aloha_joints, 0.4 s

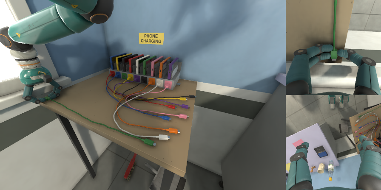R joints 117 52 -54 97 120 -115 -8, 361 -92 446, 0 0 -100, 0 100 0, 126, tips 0 -75 146, 12 74 147, -12 74 147. L joints 82 38 132 106 -73 -71 -113, 141 626 -1, -2 6 -100, -94 -33 -1, 12, tips 0 18 129, 12 -9 130, -12 -14 130. Torso joints 477. Base. Head 46 31. Camera 171 64 254, 60 62 -52, 72 -70 0
[1.436, 0.658, 2.307, 1.856, -1.267, -1.240, -1.981, 0.10, 0.000, 0.018, 0.129, 0.012, -0.009, 0.130, -0.012, -0.014, 0.130, 2.046, 0.907, -0.938, 1.692, 2.098, -2.011, -0.135, 1.00, 0.000, -0.075, 0.146, 0.012, 0.074, 0.147, -0.012, 0.074, 0.147, 0.477, 0.000, 0.000, 0.000, 0.802, 0.542]

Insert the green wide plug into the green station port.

[1.434, 0.656, 2.310, 1.855, -1.265, -1.239, -1.981, 0.07, 0.000, 0.014, 0.128, 0.012, -0.007, 0.130, -0.012, -0.012, 0.130, 2.047, 0.907, -0.938, 1.691, 2.098, -2.011, -0.134, 1.00, 0.000, -0.075, 0.146, 0.012, 0.074, 0.147, -0.012, 0.074, 0.147, 0.477, 0.000, 0.000, 0.000, 0.799, 0.541]
